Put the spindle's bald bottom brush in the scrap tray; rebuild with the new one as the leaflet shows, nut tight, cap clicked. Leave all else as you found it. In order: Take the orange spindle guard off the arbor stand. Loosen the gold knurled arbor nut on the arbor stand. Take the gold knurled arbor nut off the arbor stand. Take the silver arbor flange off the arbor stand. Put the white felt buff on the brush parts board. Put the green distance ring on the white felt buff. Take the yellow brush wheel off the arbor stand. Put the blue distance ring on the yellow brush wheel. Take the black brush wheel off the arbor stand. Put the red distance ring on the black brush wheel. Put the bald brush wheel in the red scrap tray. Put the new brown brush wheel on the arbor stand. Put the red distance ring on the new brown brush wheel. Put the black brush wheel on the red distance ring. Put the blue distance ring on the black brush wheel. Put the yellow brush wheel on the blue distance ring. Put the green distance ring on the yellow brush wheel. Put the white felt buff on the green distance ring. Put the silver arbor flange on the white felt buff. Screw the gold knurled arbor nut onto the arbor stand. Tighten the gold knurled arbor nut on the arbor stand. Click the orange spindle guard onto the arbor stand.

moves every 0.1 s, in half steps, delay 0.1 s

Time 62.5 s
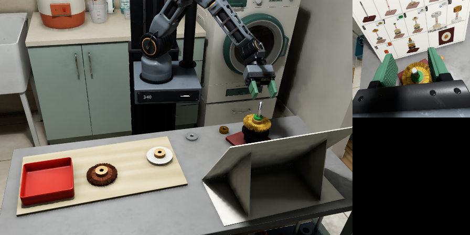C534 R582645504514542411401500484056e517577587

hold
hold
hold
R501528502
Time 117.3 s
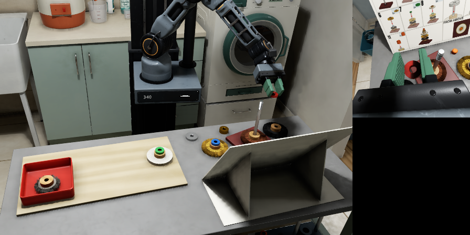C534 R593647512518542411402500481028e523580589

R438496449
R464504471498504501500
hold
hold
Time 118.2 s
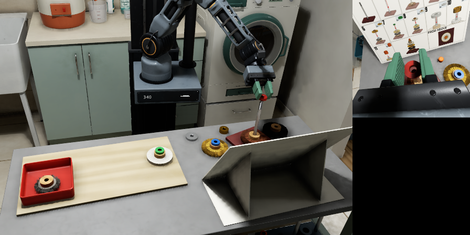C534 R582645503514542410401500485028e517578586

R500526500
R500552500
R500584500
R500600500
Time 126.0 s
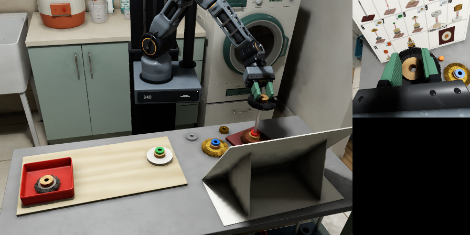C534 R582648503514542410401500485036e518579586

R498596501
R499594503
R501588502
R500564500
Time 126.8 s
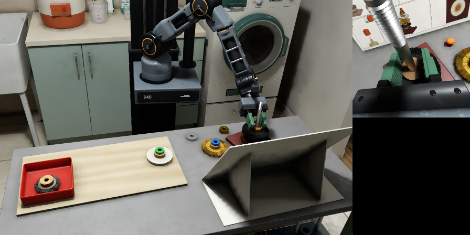C534 R583678503514542410401500485036e531592577

R500502500500500500520
hold
hold
hold
hold
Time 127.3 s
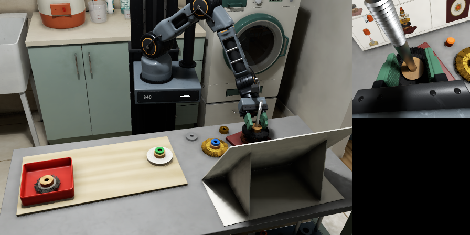C534 R583678503514542410401500485051e532592577

hold
R498486510
R495464527
R483454548
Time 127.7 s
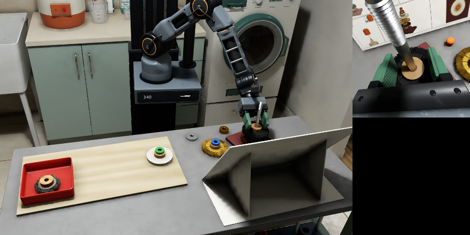C534 R583677504514542410401500485056e531591578

R465462565500502500500
R439476553500506500500
R411490518500510500500
R396504481500516500500
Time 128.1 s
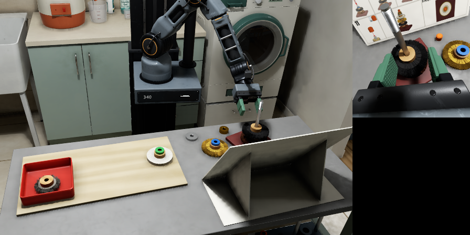C534 R575670515513542410401500486056e524582586

R398514457500520500500
R410522441500522500500
R421532431500524500500
R439546436501522502500
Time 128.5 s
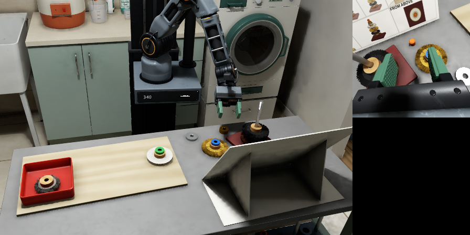C534 R554672508501542409400501499056e518580581

R462558456501514502500
R481550478500508500500
hold
hold
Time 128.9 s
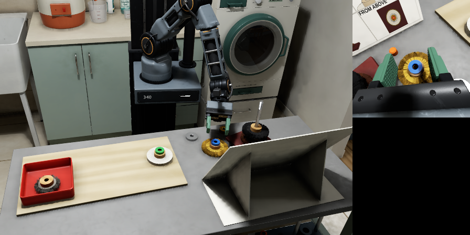C534 R545682498491542410401500510056e521587571

R501500502
hold
R500510496
R498522487
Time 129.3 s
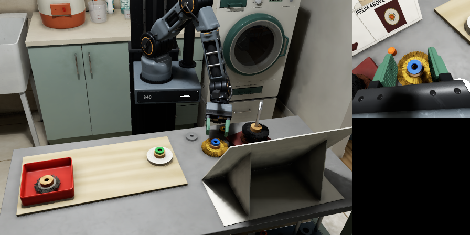C534 R545683498490542410401500511056e522588571

R499532483
R498534487
R499526494
R499512498
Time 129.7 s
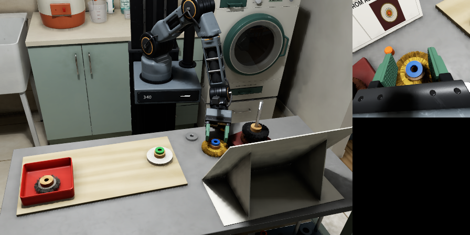C534 R545690495490542410401500511056e524593566

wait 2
R500500500
R500500500500500500460
R500500500500500500460
R500500500500500500460
hold
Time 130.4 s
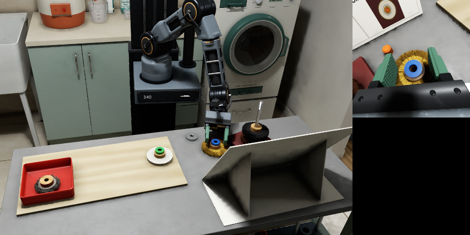C534 R545690495490542410401500511056e524593566

R500500500500500500460
R500500500500500500460
R500500500500500500466
hold
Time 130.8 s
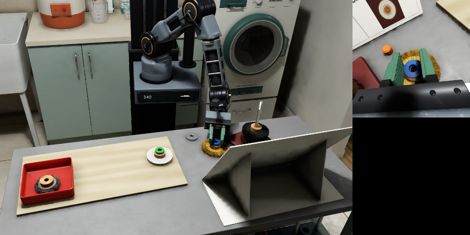C534 R545690495490542410401500511029e524594566

R500494500
R502468499
R507436501500498500500
R522410505500492500500
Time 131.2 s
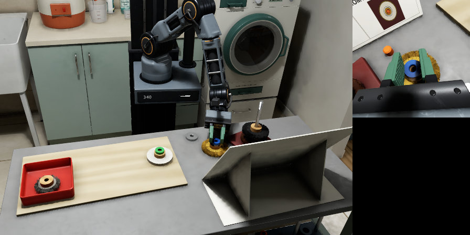C534 R545686494490542410401500511028e522589569

R537398507500488500500
R548394508500486500500
R556396511500484500500
R561398513500482500500
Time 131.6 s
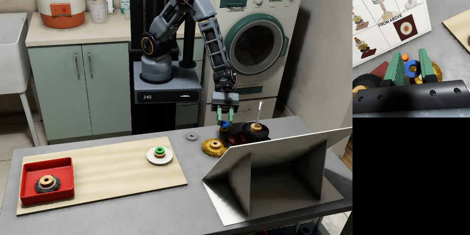C534 R552667496497542409400500503028e516580578

R564406514500482500500
R580426515500484500500
R596450521500486500500
R594478522500488500500
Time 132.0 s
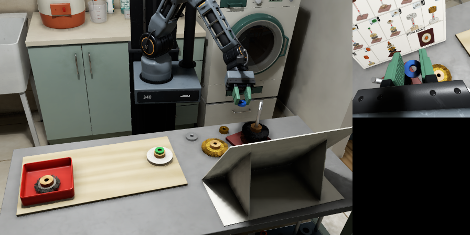C534 R566648500508543410400500491028e511575586

R579498518499492498500
R545504510499496498500
R515502504
hold
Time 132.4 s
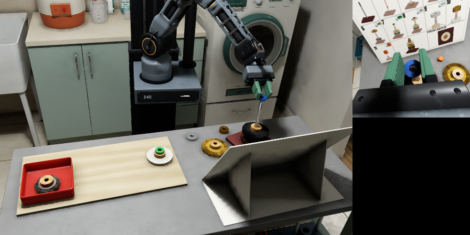C534 R582645503514542410401500485028e517578587

hold
R499508498
R499514498
R499518498
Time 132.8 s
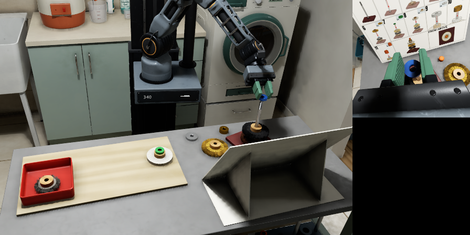C534 R582646503514542410401500485028e517578587

R500526500
R500558500
R501596497
R499608498
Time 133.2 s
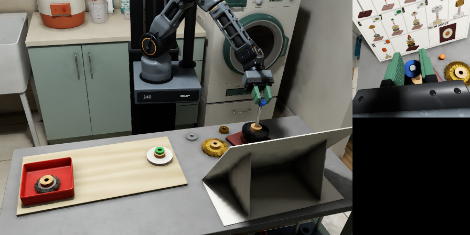C534 R582653503514542410401500485028e520580585

R500602500
R500574500
R500542500
R500516500
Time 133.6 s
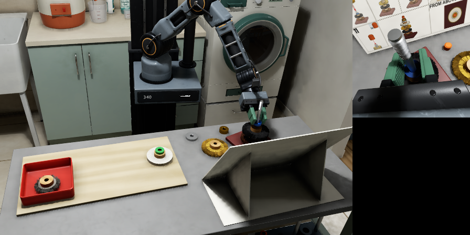C534 R583673503514542410401500485028e529589578

hold
hold
R500502500500500500531
hold
hold
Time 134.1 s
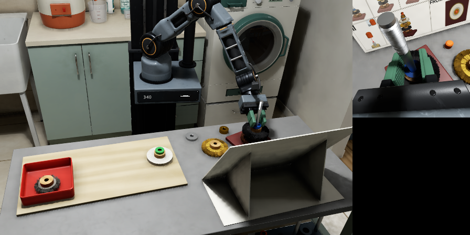C534 R583675503514542410401500485028e530590578

hold
R500500500
hold
hold
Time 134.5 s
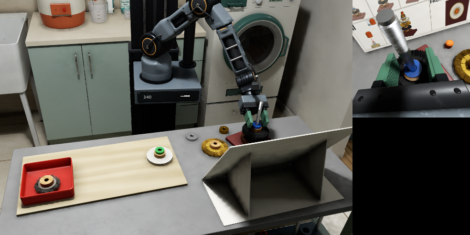C534 R583676503514542410401500485052e530590578

hold
R498486510
R496464529
R481454549
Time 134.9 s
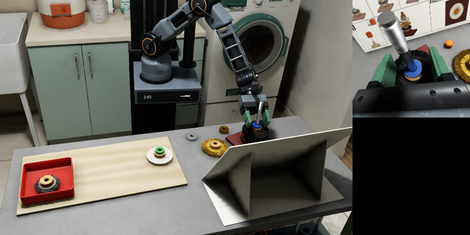C534 R583674504514542410401500485059e530589578

R459462564500504500500
R431478550500508500500
R406494516501510502500
R395510479501514502500
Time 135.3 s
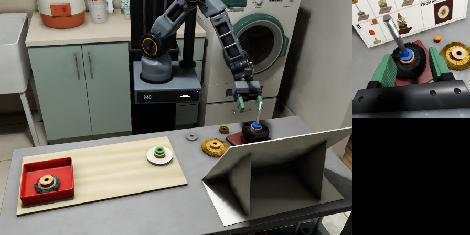C534 R574667515512542410401500487059e522581586

R399526455500520500500
R412540440500522500500
R425554431500524500500
R443564441500520500500
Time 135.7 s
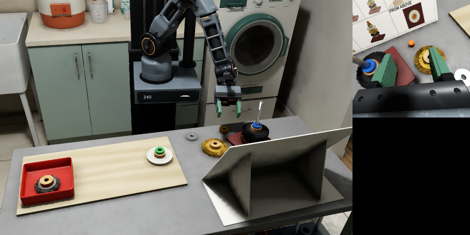C534 R554671507501542409400500499059e518580581

R463570460500514500500
R482554480500508500500
R495526494
R500506500
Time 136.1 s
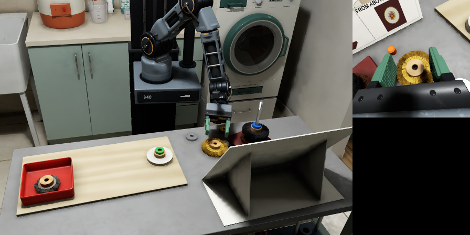C534 R545684497491542410401500510059e522589570

hold
hold
R498516492
R497532484
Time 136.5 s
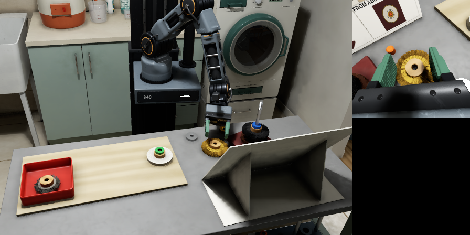C534 R545685497490542410401500511059e523589570

R497540484
R500534491
R501520497
hold
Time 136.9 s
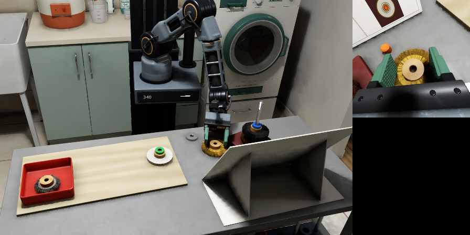C534 R545692495490542410401500511059e525595565

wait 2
R498500501500500500460
R498500501500500500460
R500500500500500500460
hold
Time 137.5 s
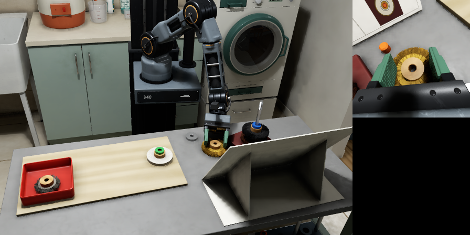C534 R545693494490542410401500511059e525596565

R500500500500500500460
R500500500500500500460
R500500500500500500462
hold
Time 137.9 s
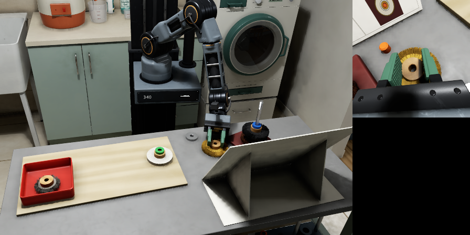C534 R545693494490542410401500511036e525596565

R500482500
R503452501
R507420501500496500500
R514400502500492500500
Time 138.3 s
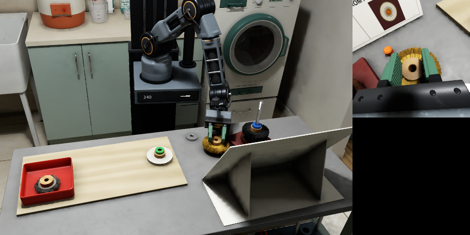C534 R545687495491542410401500510036e524592567

R523390502500488500500
R529388504500486500500
R529390506500484500500
R531390505500484500500
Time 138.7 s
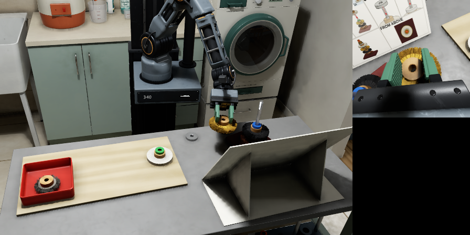C534 R550664496499543410400500501036e514580578

R544396508500484500500
R563408512500484500500
R583434516499486498500
R598470520499490498500
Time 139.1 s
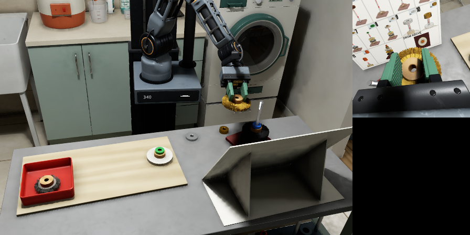C534 R561643498510543410401500489036e506573588

R601494521498494501500
R592504521498496501500
R562504515500496500500
R528502507
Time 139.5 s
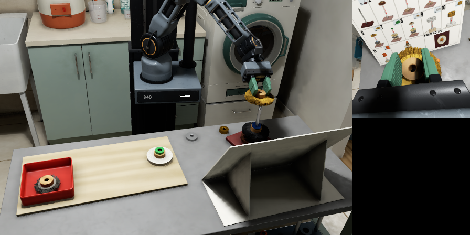C534 R581641503513542410401500485036e514576588

hold
hold
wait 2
R498506501
R498514501
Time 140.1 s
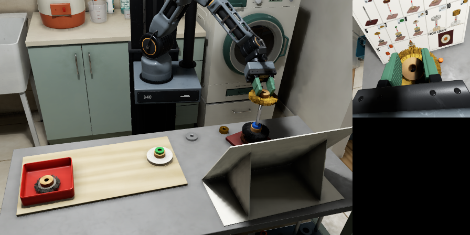C534 R582642503514542410401500485036e516577588

R500518500
R500524500
R500552500
R500584500
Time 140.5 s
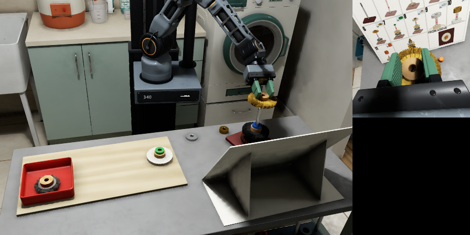C534 R582645503514542410401500485036e517578587

R500598500
R498592501
R498568501
R498540501
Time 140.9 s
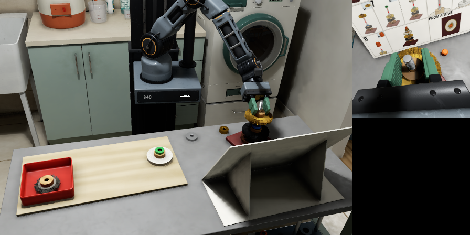C534 R582664503514542410401500485036e525584581

R498516501
hold
R500500500
hold
R500500500500500500520
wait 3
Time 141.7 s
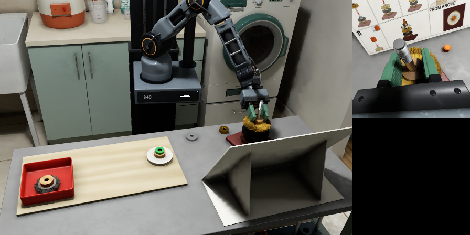C534 R582669503514542410401500484036e527587580

hold
hold
R500500500
hold
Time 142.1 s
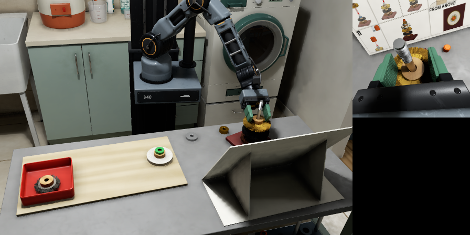C534 R582669503514542410401500484056e527587580

R499496503
R498476519
R491456537
R469456557500506500500
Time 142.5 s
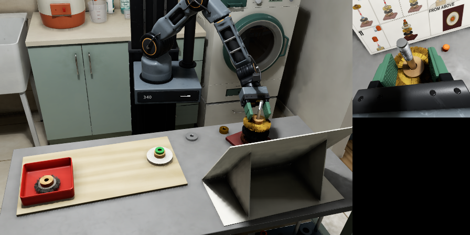C534 R582666506514542410401500484056e526585581

R446470559500512500500
R417484530500522500500
R395496494500528500500
R387506467500530500500
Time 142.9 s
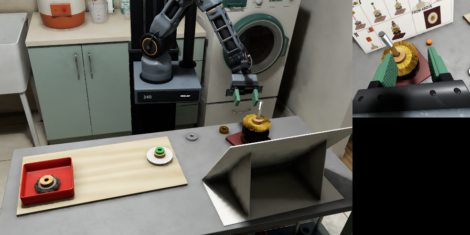C534 R568660514504542409400501495056e519578588

R387512458501528502500
R390516455501526502500
R393518451500524500500
R396520449500522500500
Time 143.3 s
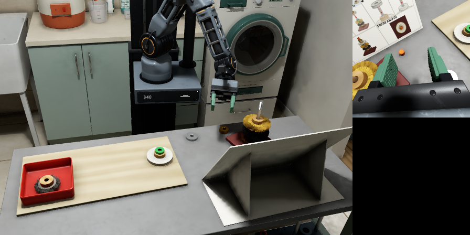C534 R545663505487542410401500514056e513576585

R396520449500522500500
R396520449500522500500
R396520449500522500500
R396520448500524500500
